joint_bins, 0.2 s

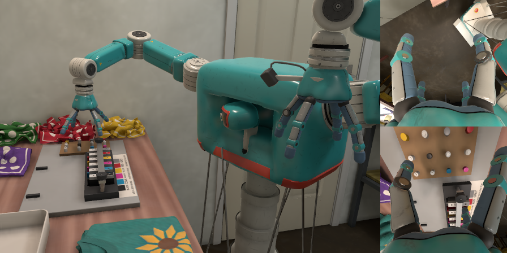R joints 78 104 -84 111 -79 75 97, 374 -496 114, 1 -1 -100, -28 96 -1, 126, tips 0 -73 123, 96 0 109, 0 72 123, -95 0 109. L joints 100 94 -61 124 -57 104 -32, 316 333 301, 1 1 -100, 0 -100 -1, 126, tips 0 73 123, 73 0 123, 0 -73 123, -73 0 123. Torso joints 380. Base. Camera 817 598 488, -62 -73 -30, -77 64 3

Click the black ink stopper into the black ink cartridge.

128 129 129 127 129 129 121 239 128 136 129 128 128 128 128 121 128 128 128 128 128 128 128 128 128 128 128 255 128 128 128 128 128 128 128 128 128 128 128 128 128 128 128 128
